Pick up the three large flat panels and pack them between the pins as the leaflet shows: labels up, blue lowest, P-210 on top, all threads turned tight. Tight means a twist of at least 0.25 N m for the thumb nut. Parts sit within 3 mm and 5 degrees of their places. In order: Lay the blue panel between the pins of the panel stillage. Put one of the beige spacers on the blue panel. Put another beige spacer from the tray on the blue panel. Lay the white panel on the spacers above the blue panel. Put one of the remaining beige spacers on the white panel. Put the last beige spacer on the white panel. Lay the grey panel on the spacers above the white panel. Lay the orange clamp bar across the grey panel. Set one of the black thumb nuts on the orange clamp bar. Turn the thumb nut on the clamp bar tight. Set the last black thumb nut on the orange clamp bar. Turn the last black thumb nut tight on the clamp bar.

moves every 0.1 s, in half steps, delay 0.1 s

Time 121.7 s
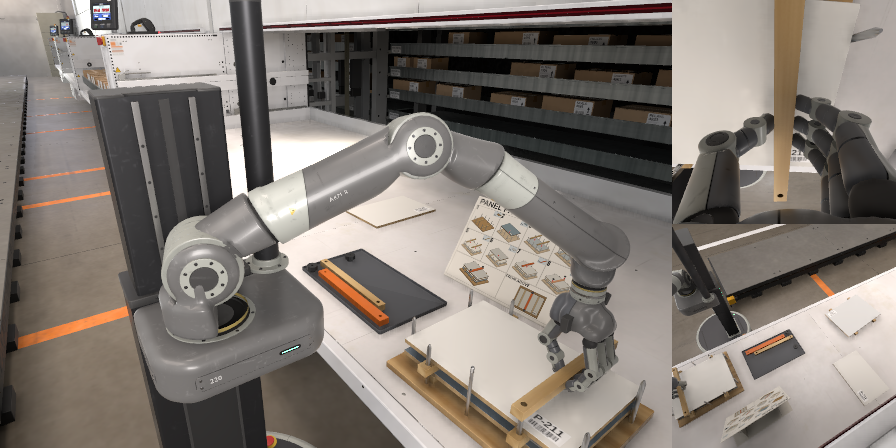C523 R617660430501600499557498418020t500477675i530520678m500521677r470521678e530542430

R498538500
R500532500
R500522498
R500510498
hold
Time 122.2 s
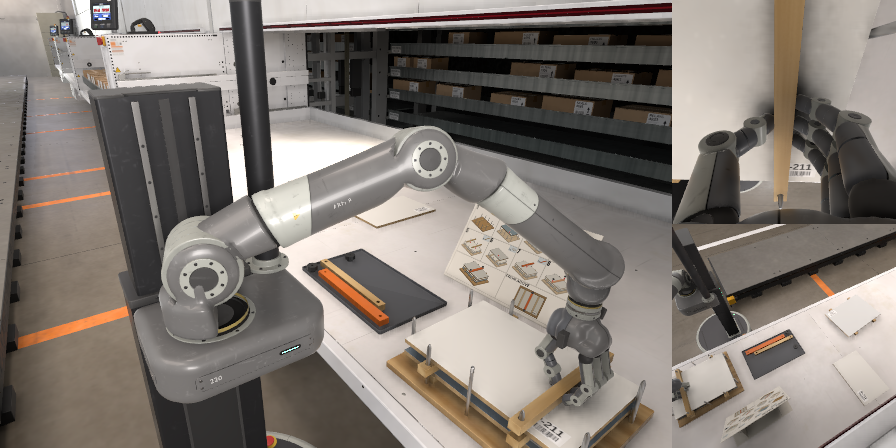C523 R617668430501600499557498418020t500477675i530520678m500521677r470521678e533547430

hold
Rt500510497i500494498m500495498r500494498
Rt500499500i500499500m500499500r500499500
Rt500498500i500501500m500502500r500501500
Rt500497500i500503500m500503500r500503500
Rt500497500i500504500m500504500r500504500
Rt500493500i500508500m500506500r500507500
Rt500492500
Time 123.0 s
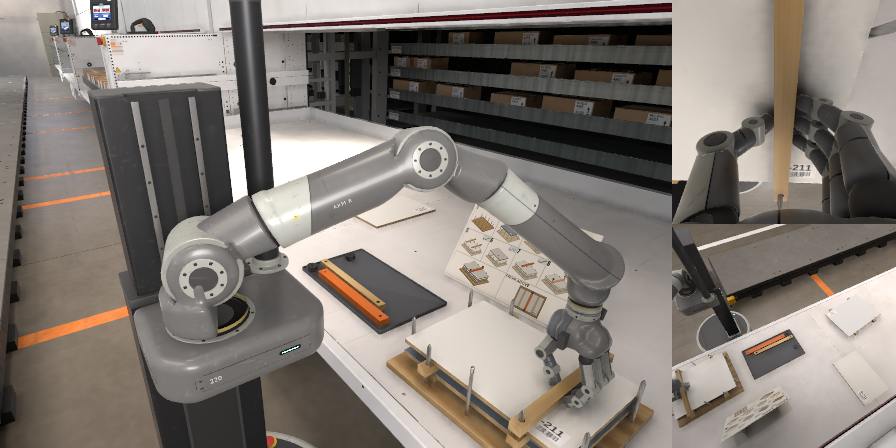C523 R617668430502600499557498418026t500475675i530523679m500524678r470524678e533547430

Rt500492501i500504500r500503500
Rt500493501
Ri500500499
R498478502
R498434502
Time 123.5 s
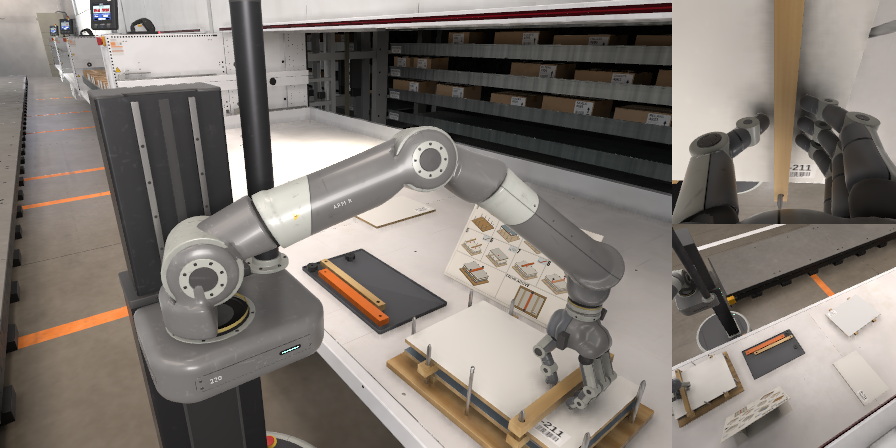C523 R617668430502600499557498418038t500468675i530529678m500529678r470529678e533547430

R495404505500494500500t500504500i500496500m500496500r500495500
R483404516500484500500
R466432532500468502500t500505500
R447466550498450502500t500505500i500498500
R439490558498440502500t500501500i500499500
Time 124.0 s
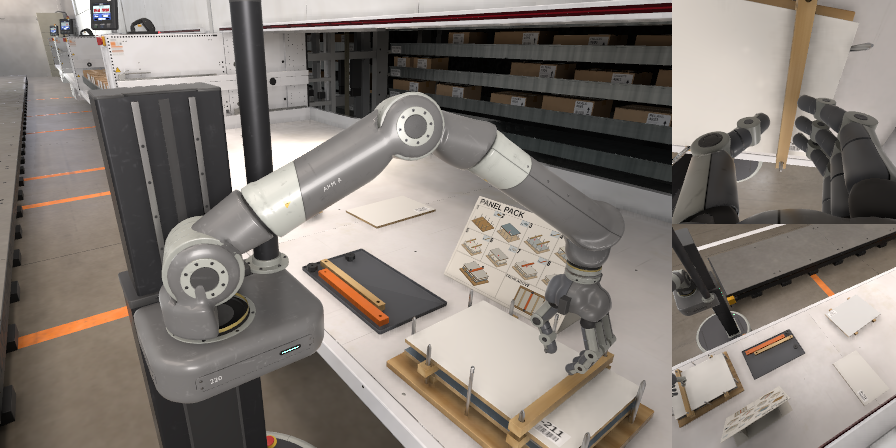C523 R613648434502600499567498426033t500469676i530525678m500525678r470525678e525532430

R436498563498438502500t500505499i500497500m500497500r500497499
R436498563498438502500t500502500i500499500m500500501r500499500
R436498563500438502500t500505498i500498499m500498499r500498499
R438498562501438504500t500501500i500501500m500501500r500502500
R437498560501440504500
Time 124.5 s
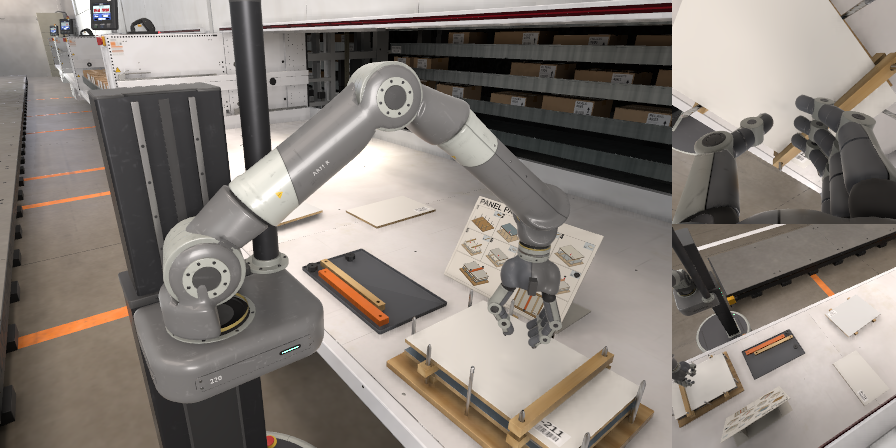C523 R596647451502600499597498476027t500474675i530523678m500524678r470523678e516521433

R435498561500440502500t500499501
R435500561500438502500
R435498561500438502500
R437498560500440502500e477484515
R451498547500454502500
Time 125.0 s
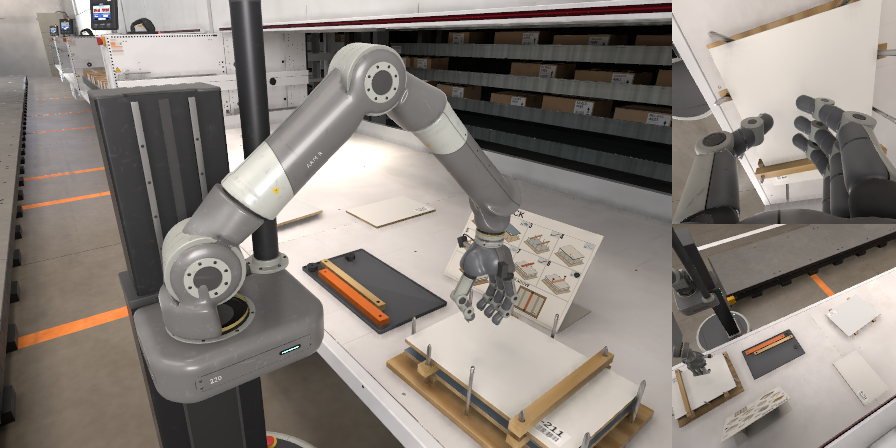C523 R579647468501600500594499535028t500473676i530524678m500524678r470524678e510514434

R476500523500478500500
hold
hold
hold
B498500500
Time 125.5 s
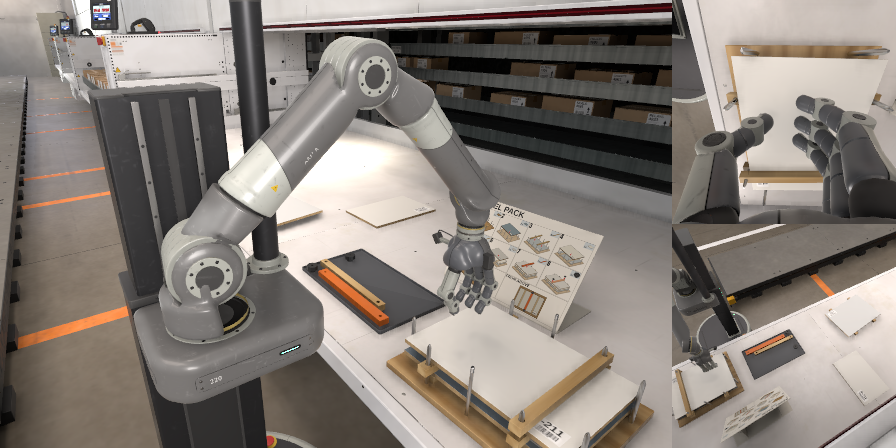C523 R572646474501600500584500554028t500473676i530524678m500524678r470524678e507513436

B492500500
B484500500
B475500500
B467500500
B459500500
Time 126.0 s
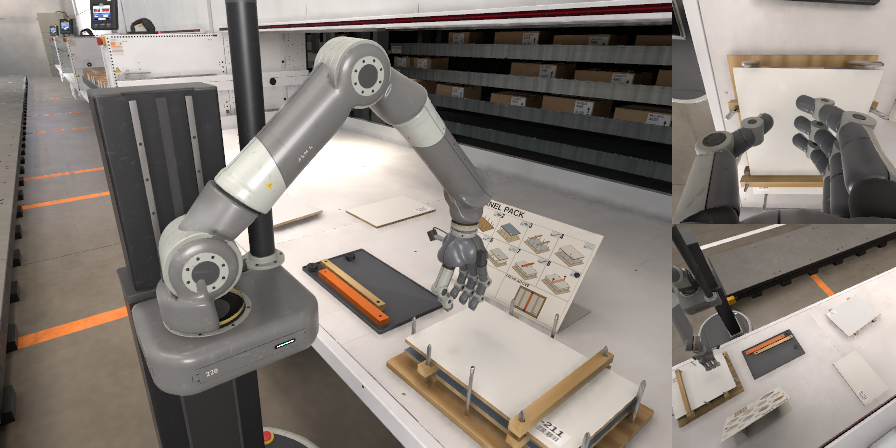C523 R569647480500600500585500553028t500473676i530524678m500524678r470524678e504513442

B452500500
B446500500
B441500500
B437500500
B434500500
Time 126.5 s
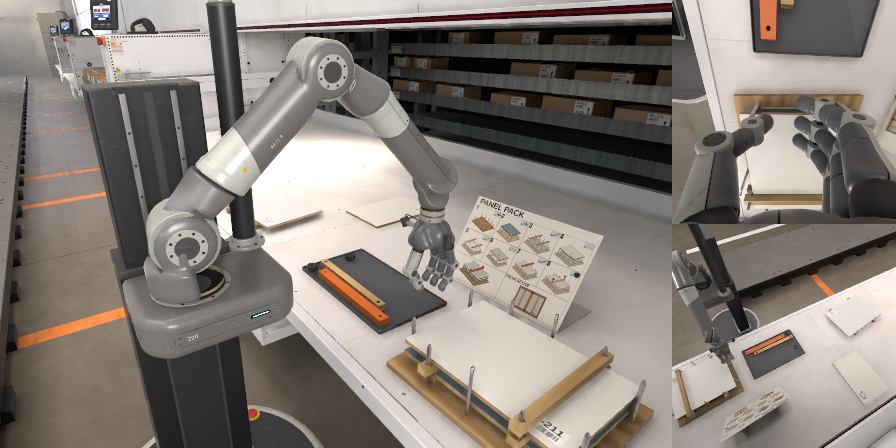C523 R554647503500600500585500553028t500473676i530524678m500524678r470524678e489513465

B431500500
B430500500
B431500500
B433500501
B435500501
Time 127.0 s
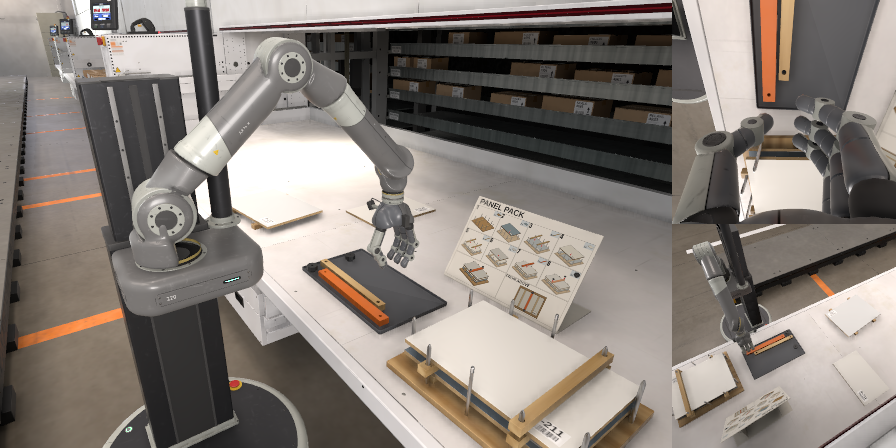C523 R534647535500600500585500553028t500473676i530524678m500524678r470524678e469513496

B438500500
B442500500
B448500500
B455500500
B462500500
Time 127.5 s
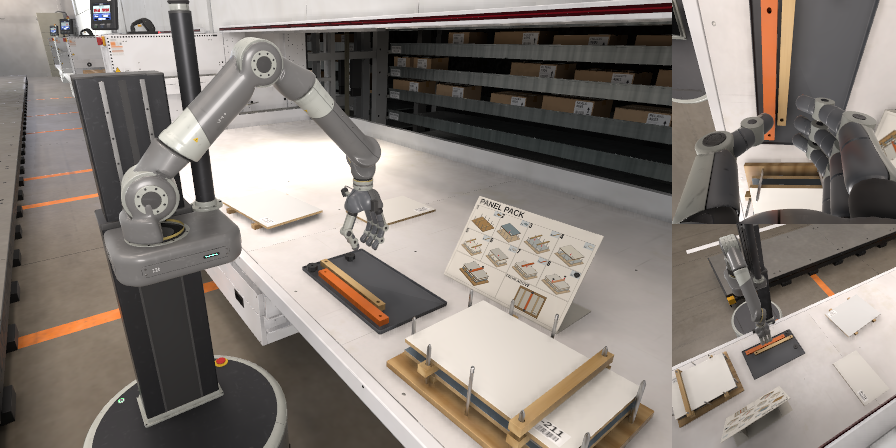C523 R516647563500600500584500554028t500473676i530524678m500524678r470524678e451513524

B469500500
B477500500
B486500500
hold
hold
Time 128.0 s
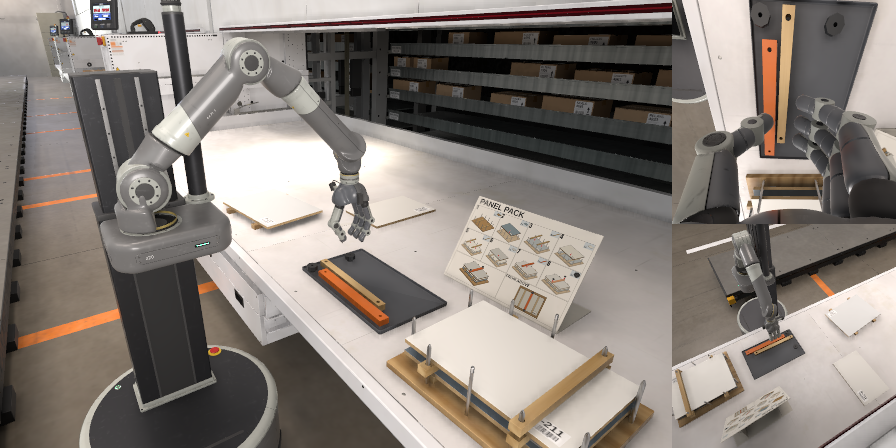C523 R508646576501600500584500554028t500473676i530524678m500524678r470524678e443513537

hold
hold
hold
hold
R502538500503500495500
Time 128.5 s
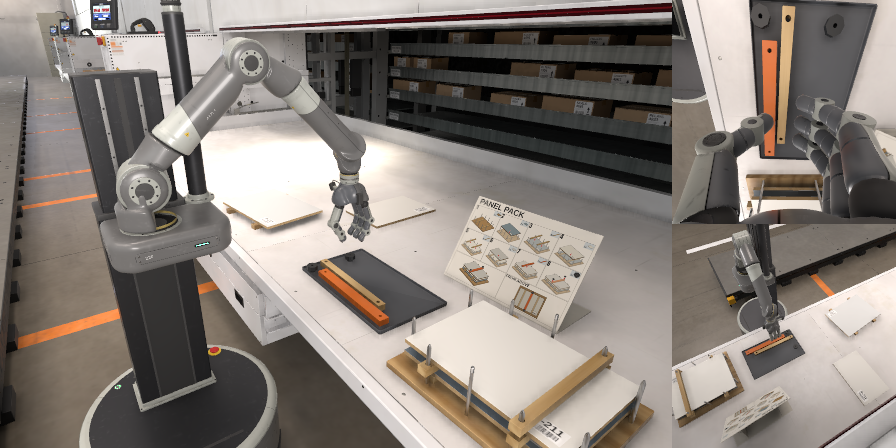C523 R508647575500600500584500554028t500473676i530524678m500524678r470524678e443513537

R502578500505500493500
R502594500507502492500
R504590501506502491500
R502590500506500489500
R502588500506500489500
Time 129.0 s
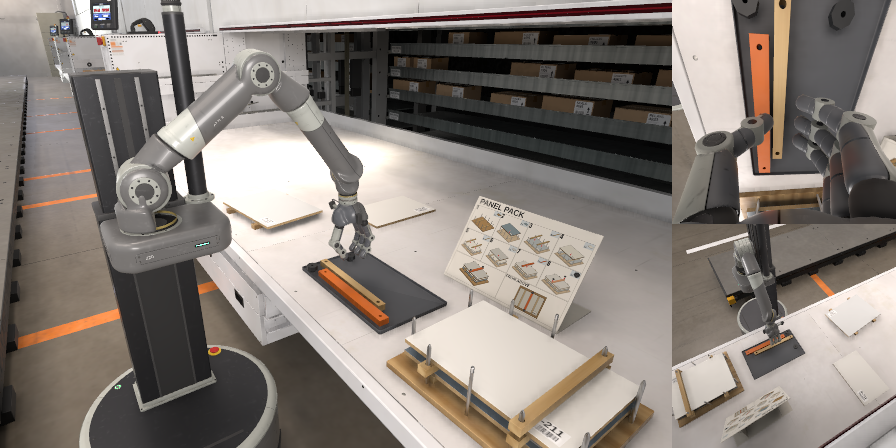C523 R509665576506600504585493553028t500473676i530524678m500524678r470525678e450521540

R500572500505500493500
R500552500505500495500
R500538500
R500528500
R508516507
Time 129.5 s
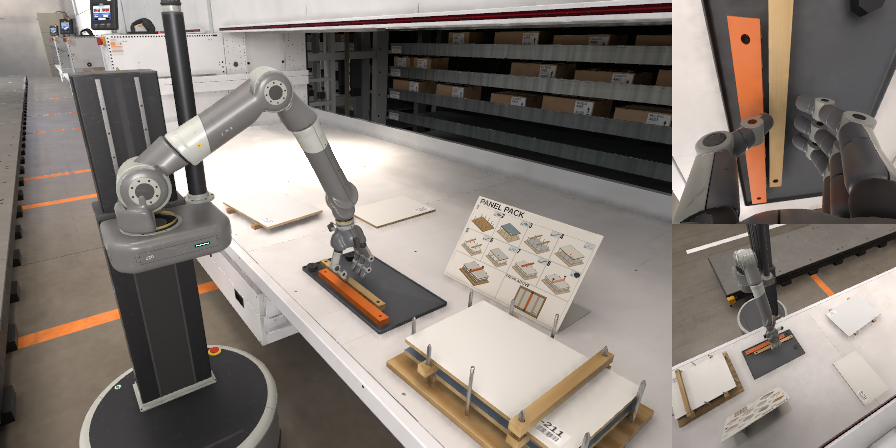C523 R509683575511599507584486552028t500473676i530524678m500524678r470525678e456531542

R514506509
R517504511
R514500509
R505484505498500502500
R500470498495500505500
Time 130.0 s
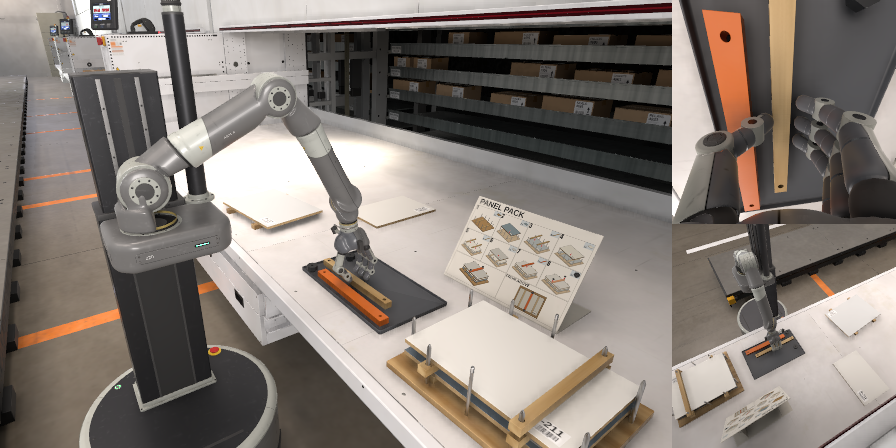C523 R513685578512599508584486552027t500474676i530524678m500524678r470525678e458534543

R497478497490500512500
R495496497488500519500
R498504498491500516500
R498502500
hold
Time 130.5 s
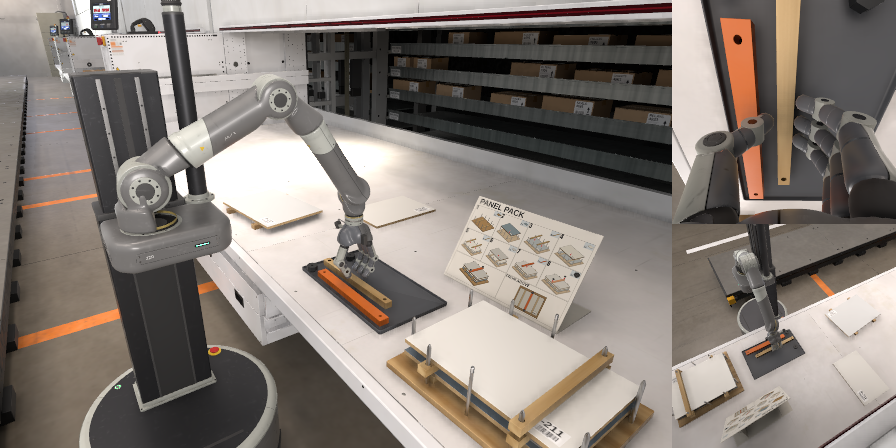C523 R512681577500600500585500553027t500474676i530524678m500524678r470525678e458535544

hold
R502516502500498500500t500498500i500503500m500502500r500502500
R505530503500494500500
R504536501t500498500
R502530500
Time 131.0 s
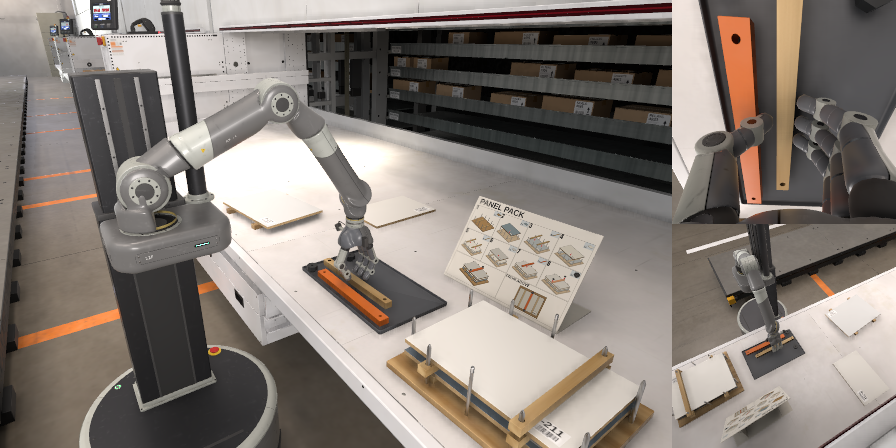C523 R512685578500600500584500555030t500472676i530526678m500526678r470526678e459539545

R500518498
R500506500
hold
Rt500504500i500496500m500496500r500496500
Rt500505500i500490500m500490500r500490500
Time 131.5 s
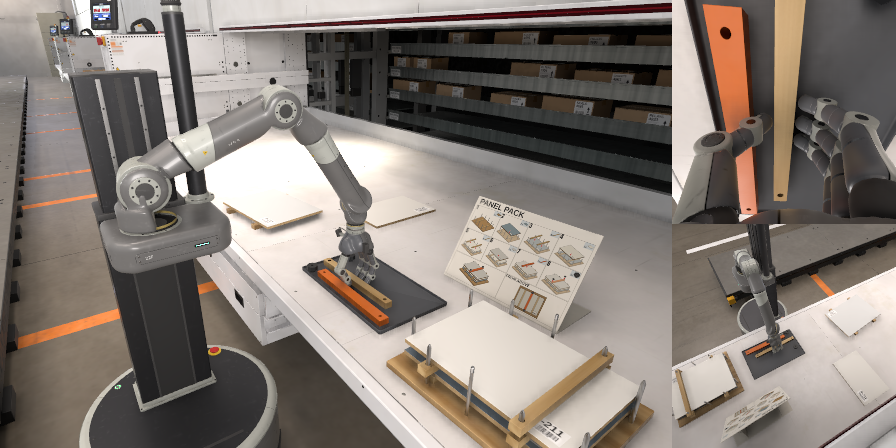C523 R512689578500600500583500555031t500472676i530527678m500526678r470526678e461542546

Rm500495500r500496500
Rt500505500i500495500m500495500r500495500
Rt500504498i500500499m500498499r500498499
Rt500512496i500496498m500494498r500494498
Rt500519492i500491496m500490496r500490496
Rt500521491i500489496m500489496r500489496
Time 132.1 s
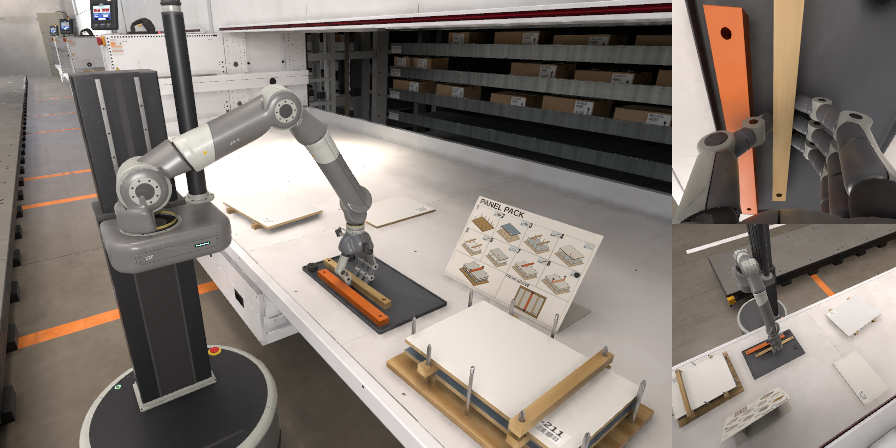C523 R512689578500600500583500555022t500475676i530521678m500520678r470521678e461542546

R500500500t500520492
Rm500489496
hold
hold
R500462500
R500426500
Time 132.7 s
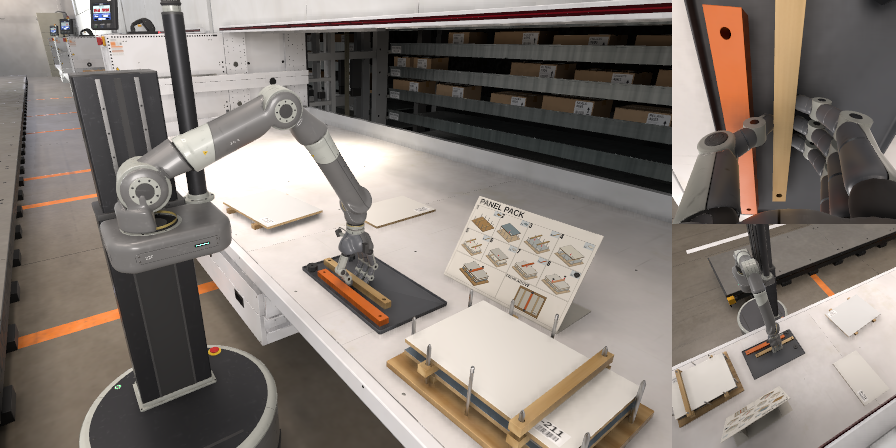C523 R512688577500600500583500555020t500477675i530520678m500520678r470520678e461542546

R502410498500502498500
R506414491500508500500
R519420475500522502500
R532428458500536500500
R541448444500548500500
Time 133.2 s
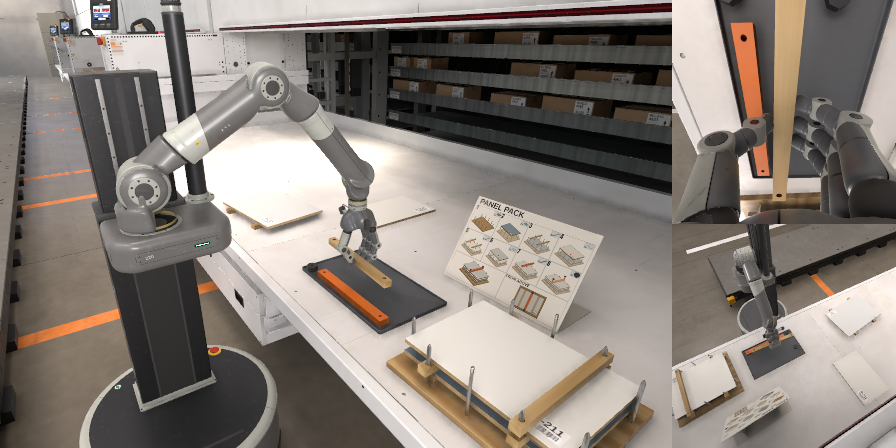C523 R515666574501600500589499545020t500477675i530520678m500520678r470520678e454527541

R546466439500556502500
R551474434500560502500
R549476434500558500500e506504491
R549476432500558500500
R549478434500558500500
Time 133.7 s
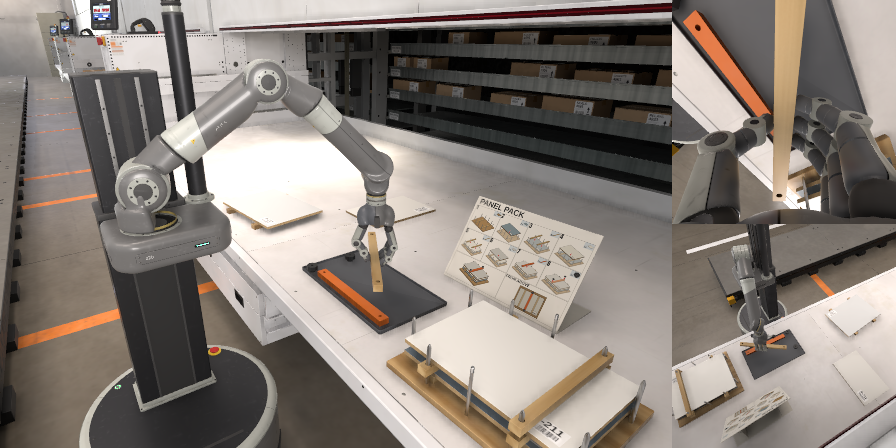C523 R528657556500600500600500493020t500477675i530520678m500520678r470520678e454525536

R551478432498558500500
R549478434498558500500
R547478435500558498500
R549478434500558498500
R549476434500558500500
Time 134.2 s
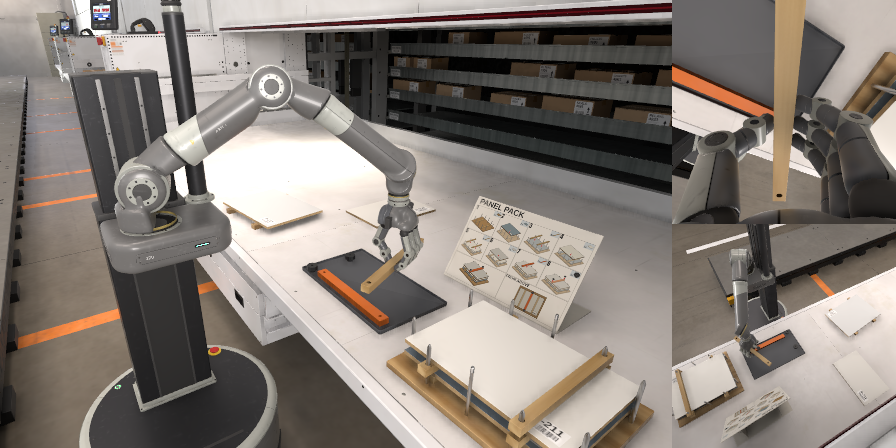C523 R542651538500600500580500440020t500477675i530520678m500520678r470520678e458528532

R546480439500554500500
R529486461500534498500
hold
hold
R498500500
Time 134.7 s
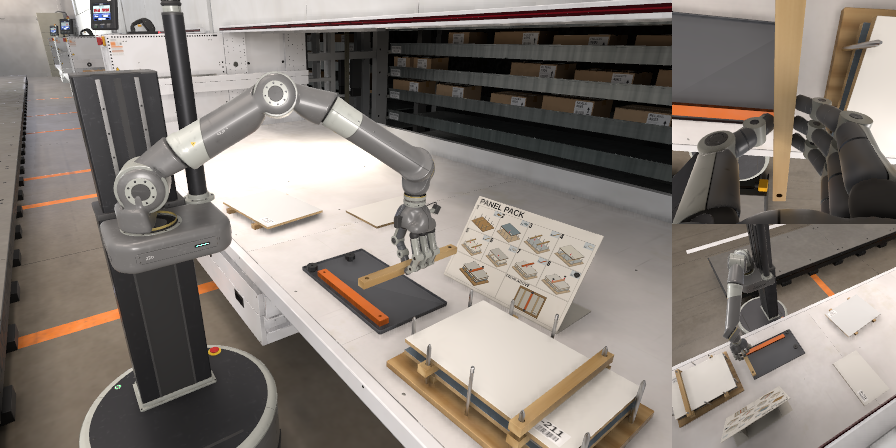C523 R550647528500600500557500418020t500477675i530520678m500520678r470520678e462533529

hold
hold
hold
R498498500
hold
hold
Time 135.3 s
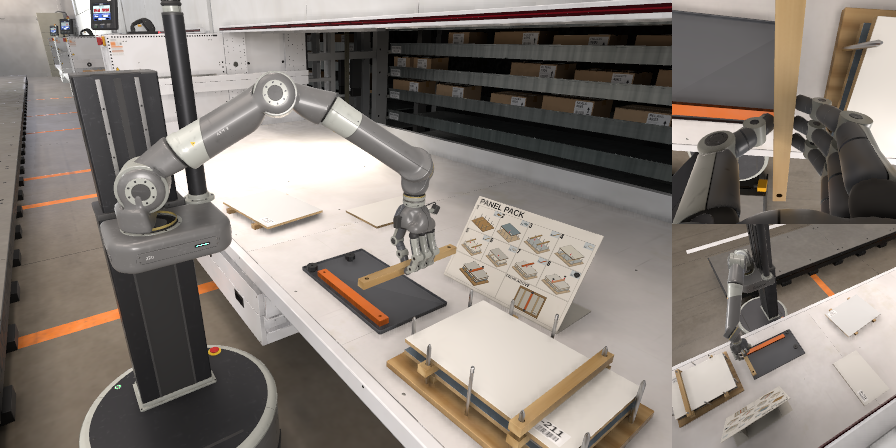C523 R550647528501600500557500418020t500477675i530520678m500520678r470520678e462532529

hold
B503500500
B512500500
B525500500
B538500501
B548500501
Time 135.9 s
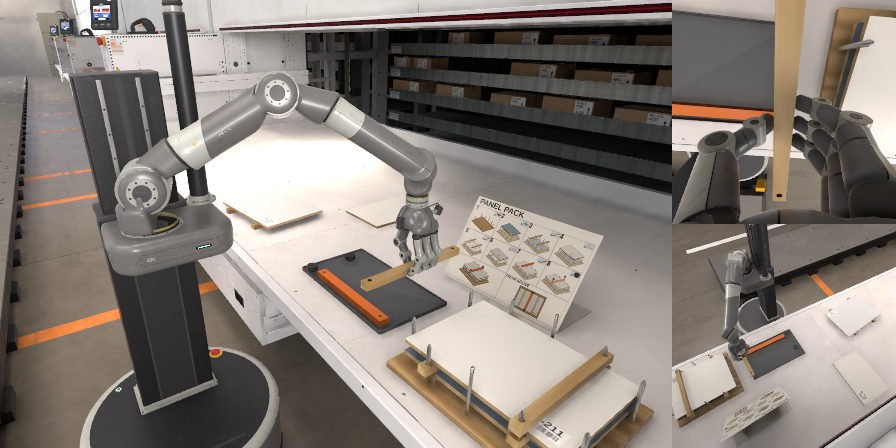C523 R552647523501600500557499418020t500477675i530520678m500520678r470520678e464532524

B555500501
B560500501
B561500501
B560500501
B555500500
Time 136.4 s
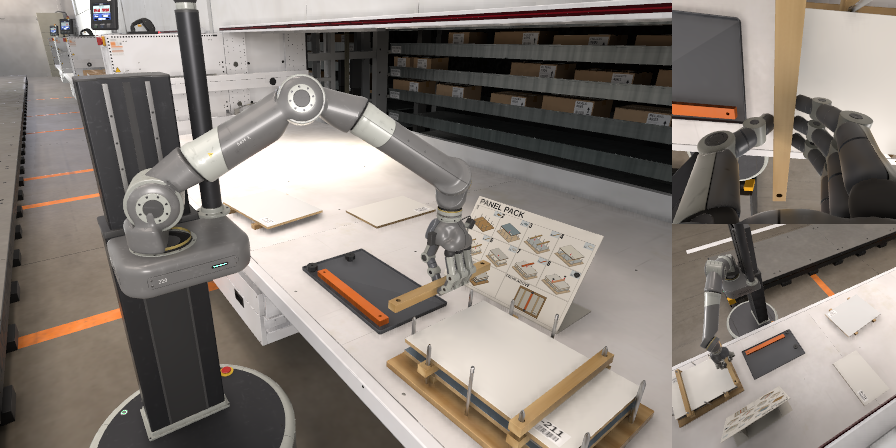C523 R569647498501600500558499418020t500477675i530520678m500520678r470520678e481532499

B547500500
B536500501
B524500501
R498498502500500500500 B512500500
hold
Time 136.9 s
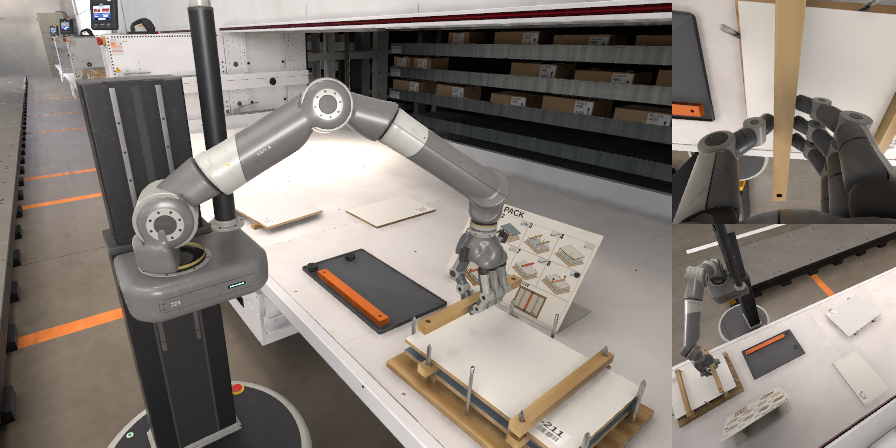C523 R581647479500600500558500418020t500477675i530520678m500520678r470520678e493532480

hold
R500518502
R502538502498500498500
R503544503
R503538503498500498500
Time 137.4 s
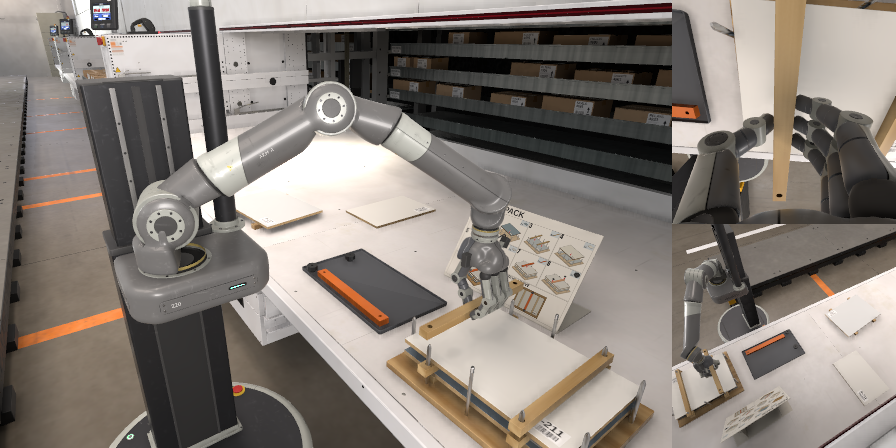C523 R582651479501600499558499418020t500477675i530520678m500520678r470520678e495535480

R502528500500500498500
R500520500
R498518500
R498524500
R500534500
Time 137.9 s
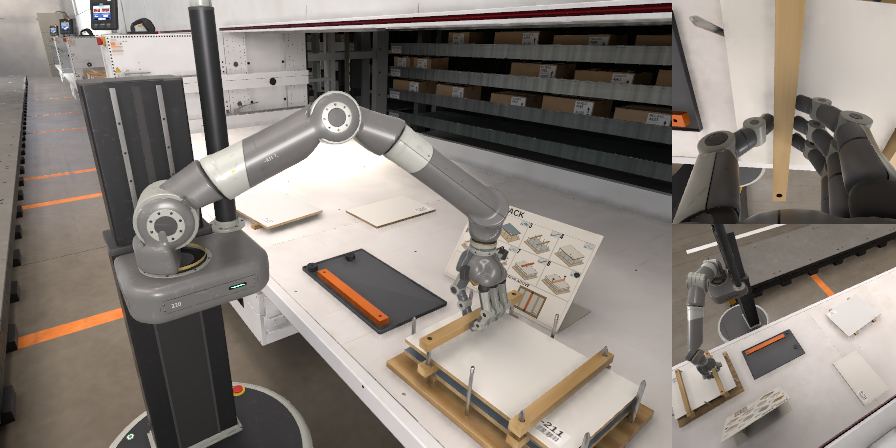C523 R582659479501600499558498418020t500477675i530520678m500520678r470520678e497539480

R500540500
R500532500
R500520500
R500508500
hold
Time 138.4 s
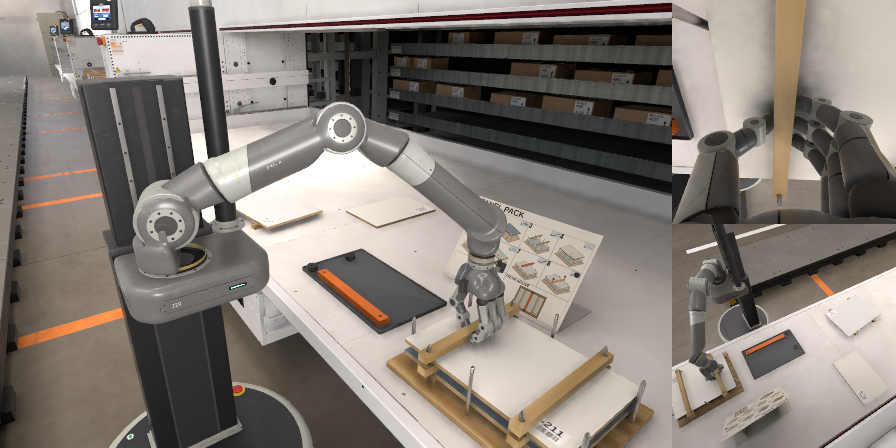C523 R583668479501600499558498418020t500477675i530520678m500520678r470520678e499544480

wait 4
R500498498
hold
hold
hold
R500500500t500510497i500494498m500494498r500494498
Rt500501500i500499500m500499500r500499500
Rt500499500i500502500m500501500r500502500
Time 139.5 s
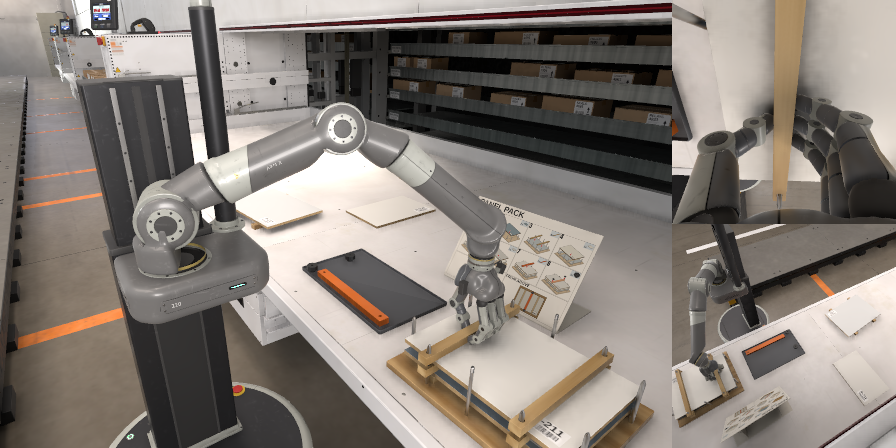C523 R583668479501600499558498418021t500476675i530520678m500520678r470520678e499544480

Rt500497500i500503500m500503500r500503500
R500500500t500497500i500504500m500504500r500504500
Rt500494500i500506500m500507500r500506500
Rt500493500
hold
